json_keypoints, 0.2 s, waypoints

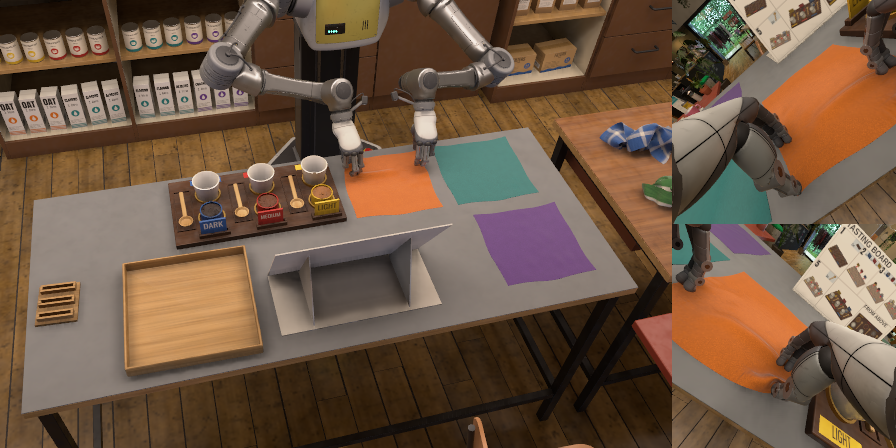R 585 -111 837, 2 1 -100, 100 5 2, 29, tips 15 28 135, 25 73 135, 7 72 135, -11 44 71. L 598 96 843, 0 -1 -100, -99 13 -1, 54, tips 10 -1 134, 24 -71 136, 7 -72 135, -11 -44 72. Base. Camera 2008 -614 2231, -64 21 -74, 27 96 3
{"right": {"points": [582.7, -112.0, 957.2, 561.0, -112.6, 836.7, 609.5, -110.0, 837.7], "thumb": [14.8, 27.9, 134.9], "index": [25.3, 72.7, 135.2], "middle": [6.9, 72.5, 135.4], "ring": [-11.0, 43.9, 71.2]}, "left": {"points": [597.3, 97.1, 963.2, 561.0, 101.1, 843.0, 634.6, 91.5, 843.4], "thumb": [10.5, -1.1, 134.0], "index": [24.0, -70.7, 135.6], "middle": [6.7, -72.3, 135.0], "ring": [-10.9, -43.6, 71.6]}, "base": [0.0, 0.0, 0.000]}

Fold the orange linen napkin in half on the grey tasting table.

{"right": {"points": [582.6, -112.1, 955.2, 560.8, -112.7, 834.7, 610.1, -110.1, 835.9], "thumb": [14.7, 26.7, 134.8], "index": [25.3, 72.8, 135.1], "middle": [6.9, 72.5, 135.0], "ring": [-11.0, 43.9, 71.3]}, "left": {"points": [597.5, 97.1, 963.0, 559.3, 101.3, 842.8, 636.9, 91.3, 843.2], "thumb": [10.4, -3.1, 134.2], "index": [24.5, -76.7, 135.6], "middle": [6.7, -79.3, 135.4], "ring": [-10.8, -43.7, 71.7]}, "base": [-0.1, 0.1, 0.000]}
